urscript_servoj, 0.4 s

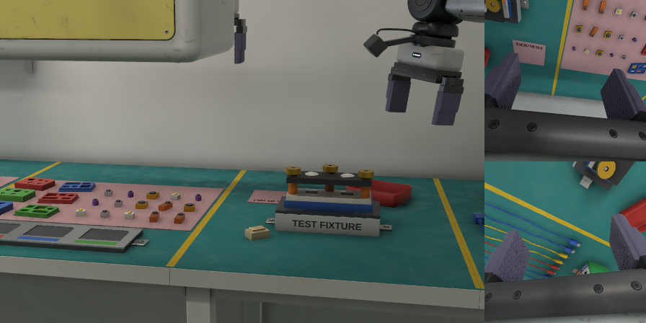R joints 38 71 -44 116 81 -89 88, 416 -384 214, -2 12 -99, 76 64 6, 94. L joints 83 13 -84 102 84 -96 89, 447 -35 295, 0 0 -100, 0 100 0, 94. Torso joints 402. Base. Camera -658 -294 369, 96 18 -22, 18 -98 0
servoj([0.6596, 1.2440, -0.7719, 2.0239, 1.4106, -1.5462, 1.5341]) # right
rq_move(0) # right
servoj([1.4476, 0.2276, -1.4628, 1.7887, 1.4706, -1.6749, 1.5499]) # left
rq_move(0) # left
set_torso([0.402])
set_base([0.000, 0.000, 0.0000])

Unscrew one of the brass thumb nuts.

servoj([0.9298, 1.1728, -1.1417, 2.0118, 1.3740, -1.4571, 1.9695]) # right
servoj([1.4491, 0.2277, -1.4612, 1.7894, 1.4727, -1.6760, 1.5504]) # left
set_torso([0.401])
